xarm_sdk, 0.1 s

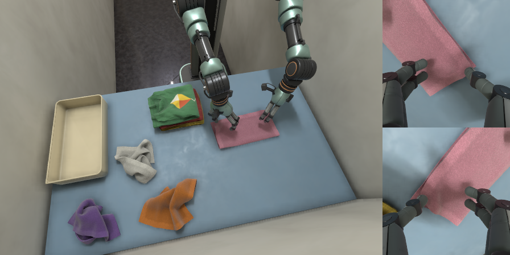R 652 -105 48, 21 21 -95, 63 72 30, 61, tips 0 -39 145, 12 38 146, -12 38 147. L 640 92 48, 17 -20 -97, -73 63 -26, 60, tips 0 39 146, 12 -38 147, -12 -38 147. Base. Camera 951 -309 760, -39 8 -92, 19 98 0
right.set_servo_cartesian([651.9, -105.1, 47.6, 162.5, 1.0, 138.4])
right.set_gripper_position(408)
right.move_thumb(0.0, -39.4, 145.1)
right.move_index(11.5, 37.9, 146.3)
right.move_middle(-11.5, 38.4, 146.7)
left.set_servo_cartesian([640.3, 92.4, 48.1, -165.1, -2.2, -131.6])
left.set_gripper_position(407)
left.move_thumb(0.0, 39.1, 145.6)
left.move_index(11.5, -38.2, 146.7)
left.move_middle(-11.5, -38.5, 146.8)
base.move(0.0, 0.0, 0.0)

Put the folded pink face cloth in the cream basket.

right.set_servo_cartesian([651.3, -104.6, 53.2, 162.5, 0.9, 138.4])
right.set_gripper_position(406)
right.move_thumb(0.0, -39.9, 145.0)
right.move_index(11.5, 38.7, 146.5)
right.move_middle(-11.5, 38.9, 146.3)
left.set_servo_cartesian([639.6, 92.5, 52.8, -165.2, -2.2, -131.6])
left.set_gripper_position(404)
left.move_thumb(0.0, 39.0, 145.7)
left.move_index(11.5, -37.9, 146.7)
left.move_middle(-11.5, -38.6, 146.9)
